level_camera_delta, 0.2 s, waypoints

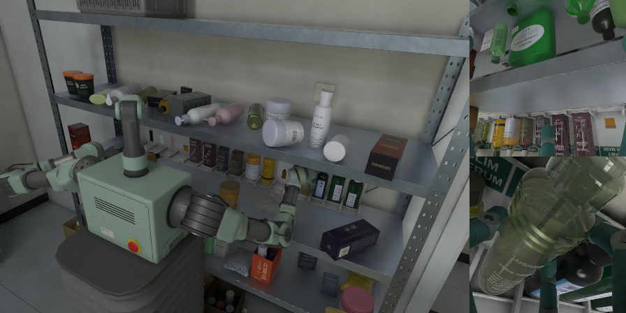R 414 658 1227, 51 30 80, 85 -5 -52, 54, tips 0 -49 146, 22 16 144, -25 16 145. L -472 740 1154, 43 85 30, -85 27 46, 142, tips 0 82 147, 71 -41 147, -71 -41 147. Base. Camera 1766, 2 44 90, 100 -5 0

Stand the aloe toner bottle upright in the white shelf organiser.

R499499500500500500485t500521496i497487497m508489496 L500500500 B500500500
